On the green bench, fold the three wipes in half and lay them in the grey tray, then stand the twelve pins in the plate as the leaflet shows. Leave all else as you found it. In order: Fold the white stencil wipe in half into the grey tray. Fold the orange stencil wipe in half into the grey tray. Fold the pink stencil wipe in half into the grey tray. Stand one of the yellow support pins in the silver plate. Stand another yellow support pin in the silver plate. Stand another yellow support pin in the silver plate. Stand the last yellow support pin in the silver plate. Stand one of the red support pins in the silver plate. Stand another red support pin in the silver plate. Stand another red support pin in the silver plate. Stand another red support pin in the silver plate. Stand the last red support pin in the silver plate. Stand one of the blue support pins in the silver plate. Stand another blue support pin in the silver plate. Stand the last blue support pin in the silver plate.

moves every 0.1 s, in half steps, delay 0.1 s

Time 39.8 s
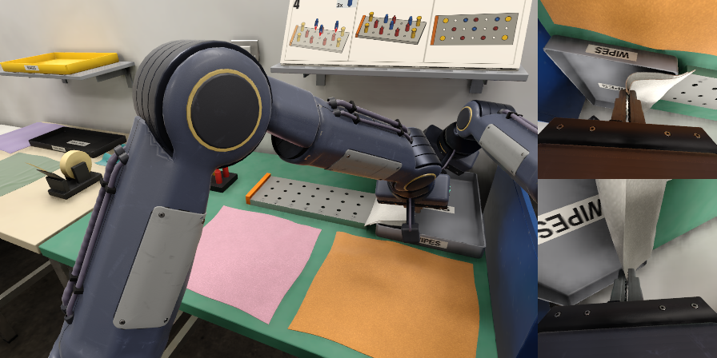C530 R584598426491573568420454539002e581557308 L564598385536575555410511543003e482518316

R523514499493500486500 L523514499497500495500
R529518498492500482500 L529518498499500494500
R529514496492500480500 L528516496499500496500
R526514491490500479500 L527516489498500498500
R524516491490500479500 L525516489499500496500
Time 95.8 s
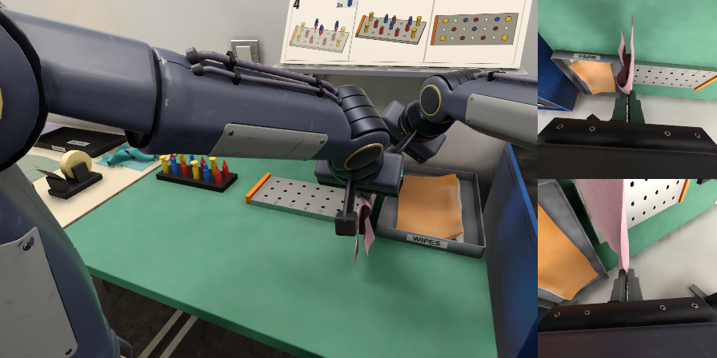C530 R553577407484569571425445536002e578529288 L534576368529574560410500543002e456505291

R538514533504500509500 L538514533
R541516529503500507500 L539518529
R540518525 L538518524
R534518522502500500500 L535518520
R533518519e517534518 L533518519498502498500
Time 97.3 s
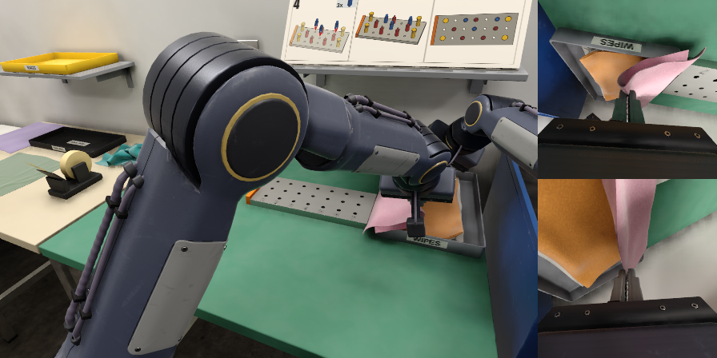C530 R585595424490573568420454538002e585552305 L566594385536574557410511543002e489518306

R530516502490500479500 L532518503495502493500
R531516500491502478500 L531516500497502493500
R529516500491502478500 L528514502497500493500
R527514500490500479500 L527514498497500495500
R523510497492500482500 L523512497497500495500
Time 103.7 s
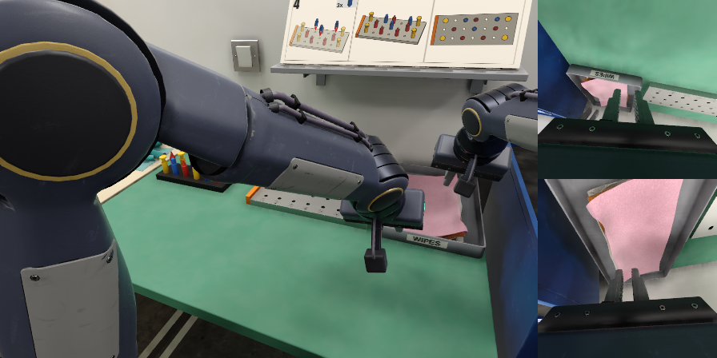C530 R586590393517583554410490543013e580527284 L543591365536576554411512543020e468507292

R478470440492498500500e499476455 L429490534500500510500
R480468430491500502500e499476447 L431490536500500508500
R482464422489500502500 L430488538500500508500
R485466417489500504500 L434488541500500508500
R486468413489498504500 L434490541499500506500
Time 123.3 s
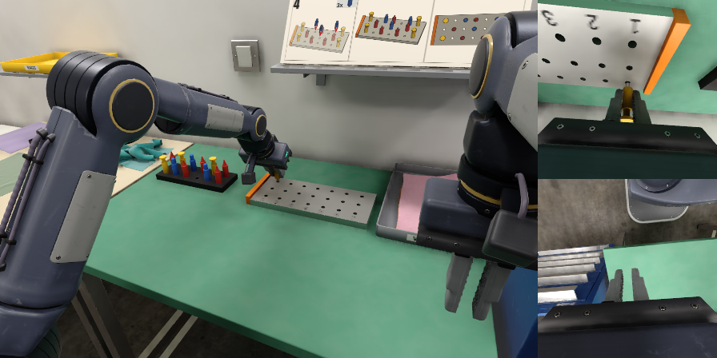C530 R542572306500600500410500544013e517511232 L498603438526581553410500544014e449523345

L498528498
L498530498
L498532498
L498534498
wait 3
L498532498
L498528498
L498526498
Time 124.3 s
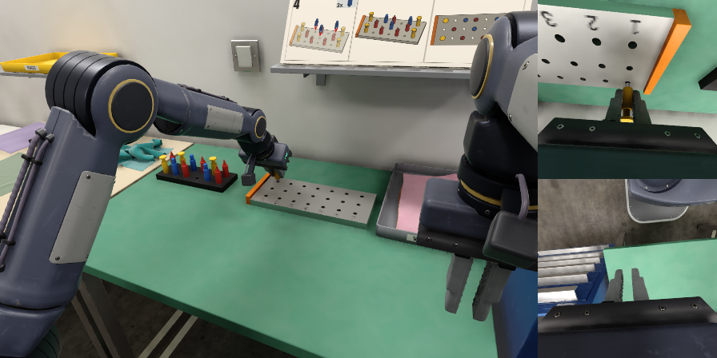C530 R542572305500600500410500544013e517511232 L498603438526580554410500544014e449523345

L498522498
L498518498
hold
L498516498
hold
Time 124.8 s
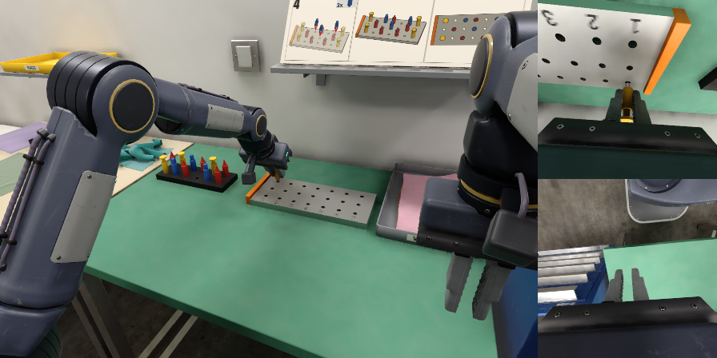C530 R542572306500600500410500544013e517511232 L498603438526581553410500544014e449523345

hold
L498512498
L498508498
L498502498
L497496497
L497490495
L498488498
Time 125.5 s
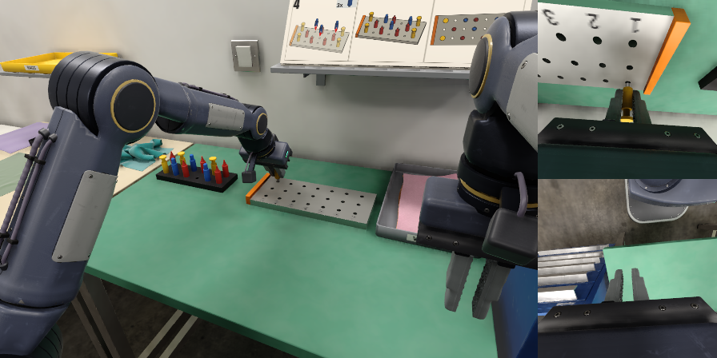C530 R542572306500600500410500544013e517511232 L498603438525582552410500544014e449523345

hold
L498498500
hold
hold
L498500498
L500502498
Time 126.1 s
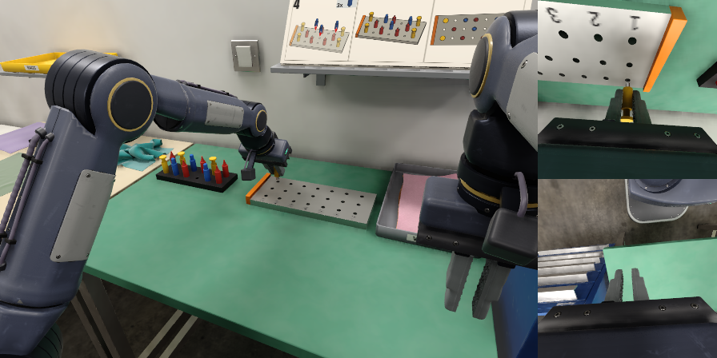C530 R542572306500600500410500544013e517511231 L498602438525582552410500544014e449523344

L500504498
L498504500
L498502500
hold
hold
hold
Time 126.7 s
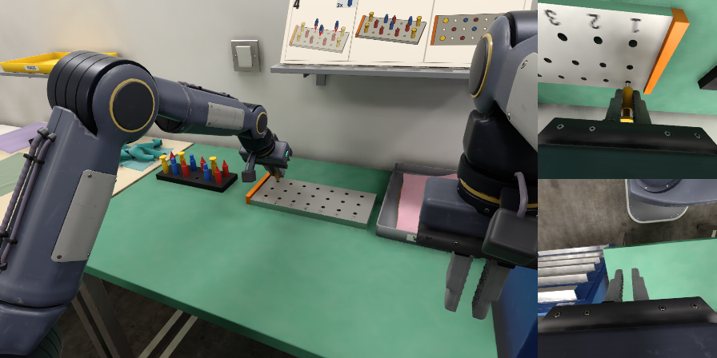C530 R542572306500600500410500544013e517511231 L498603438525582552410500544014e449523345

L498500498
L498502498
L498504498
L498506500
L498506500
L498504500
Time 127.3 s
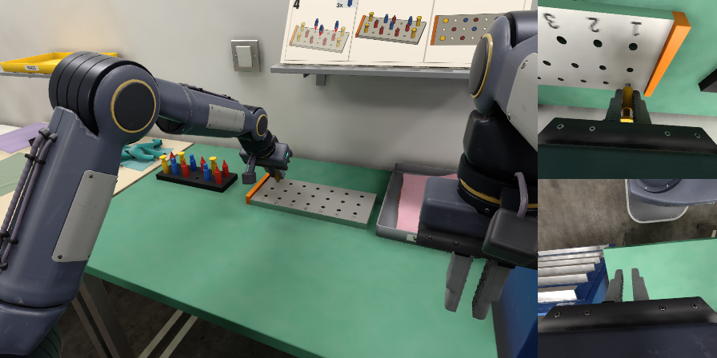C530 R542572306500600500410500544013e517511231 L498604438525582552410500544014e449523345

hold
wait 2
L498500498
L498502498
L500504500
L500506500
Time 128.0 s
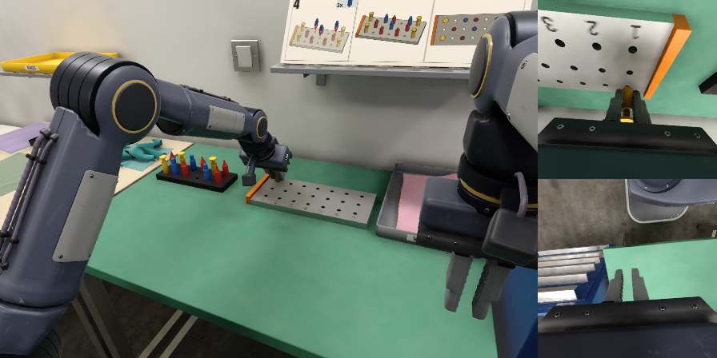C530 R542572306500600500410500544013e517511231 L498605438525582552410500544014e449524345

L498506500
L498506500
L498508500
L498510500
L498512500
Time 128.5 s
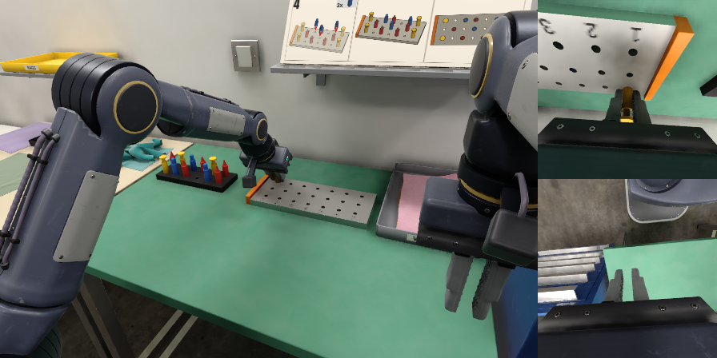C530 R542572306500600500410500544013e517511231 L498606438525582552410500544014e450524346

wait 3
L498508500
L498504500
L498500500
L498496500
hold
L498494500
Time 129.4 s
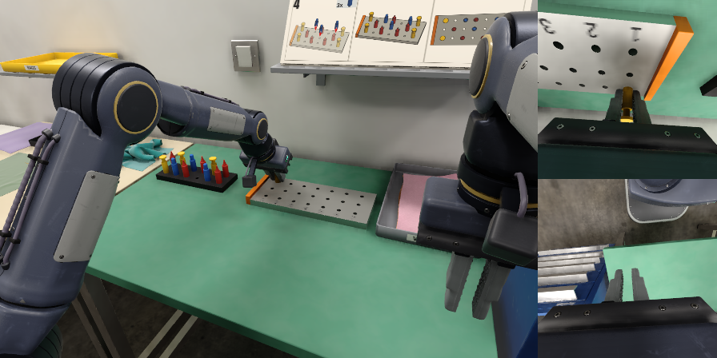C530 R542572306500600500410500544013e517511232 L498606438525582552410500544014e450524345

hold
hold
hold
L500500498
hold
L498502500
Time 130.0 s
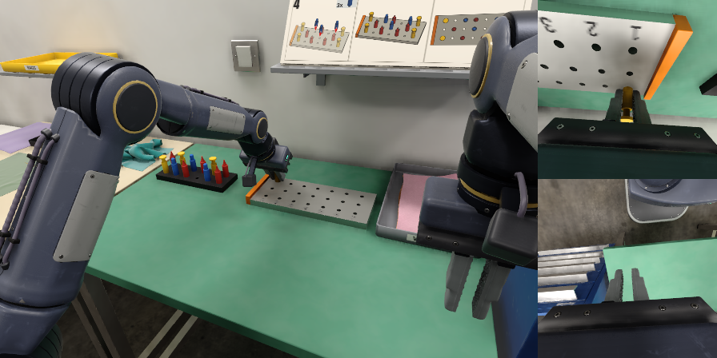C530 R542572306500600500410500544013e517511231 L498606438525582552410500544014e450524345

L498504500
hold
hold
L498500500500500500510
hold
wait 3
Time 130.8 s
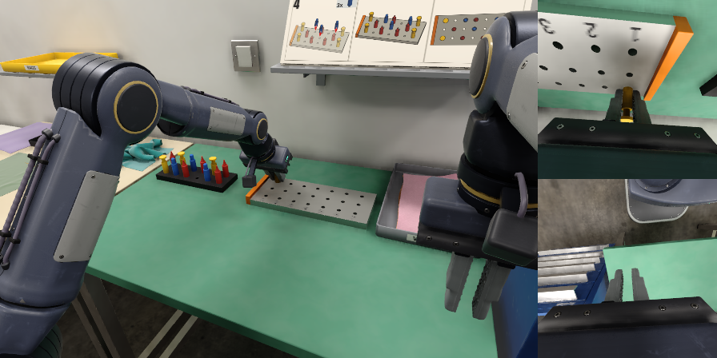C530 R542572306500600500410500544013e517511231 L498606438525582552410500544018e450524345

L500498498
hold
hold
hold
L497494495
L494486490
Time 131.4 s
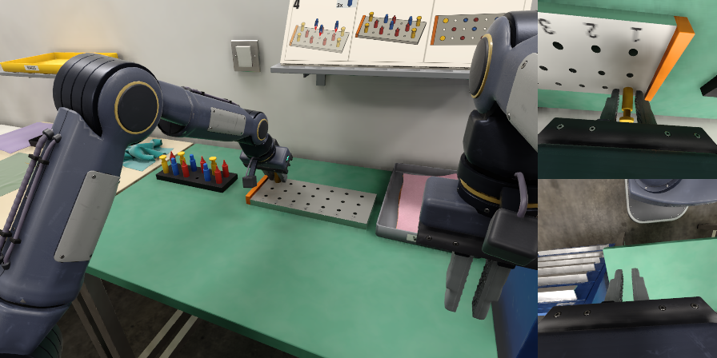C530 R542572306500600500410500544013e517511231 L498606438525582552410500544024e450524345

L491478486
L490470481
L489464477
L489462475
L487462475
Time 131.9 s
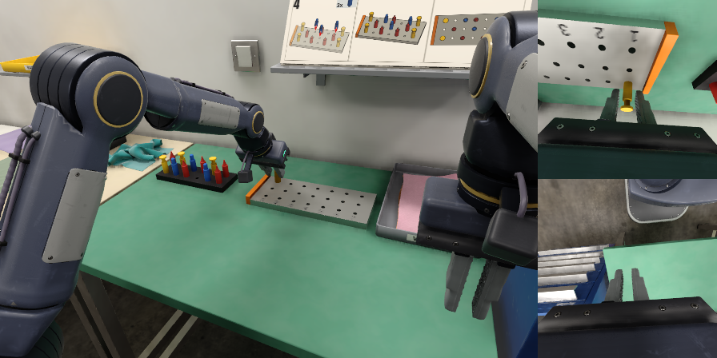C530 R542572306500600500410500544013e517511231 L496600434525582552410500544024e447520341

L487462477
L483468482e487484477
L478476489
L470486498
L462496506
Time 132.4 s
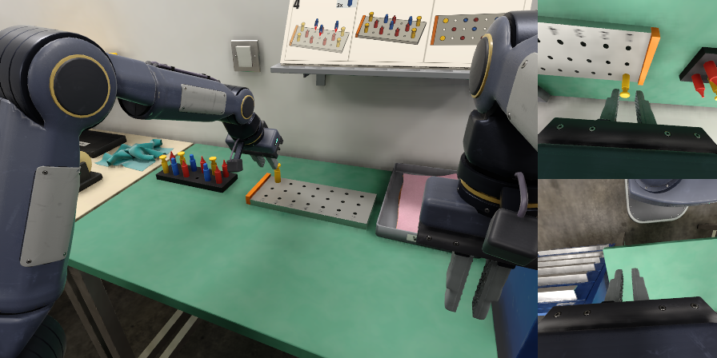C530 R542572306500600500410500544013e517511231 L492591429525582552410500544024e442515335

L452498512
L444498515
L435498517
L428500519
L420500522
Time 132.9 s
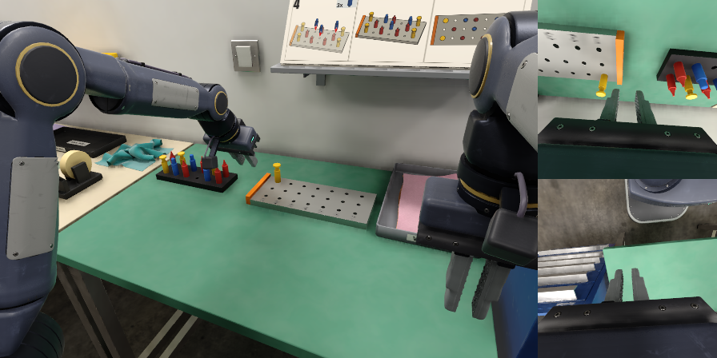C530 R542572306500600500410500544013e517511231 L478591433525582552410500544024e433513336

L415498523
L413498524
L407498525
L411498524
L409498523
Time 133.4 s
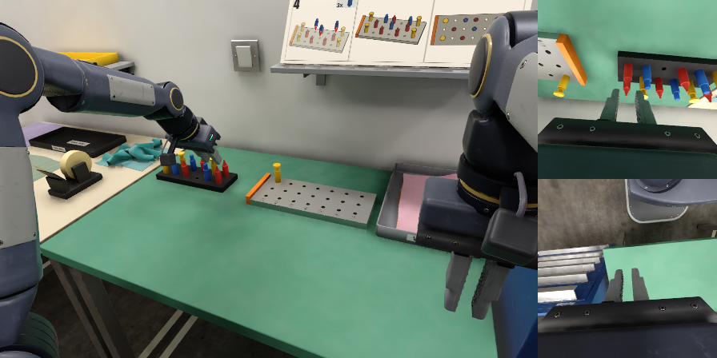C530 R542572306500600500410500544013e517511231 L455591440525582552410500544024e419513340

L411498524
L415498523
L420498522
L424500519
L433498518
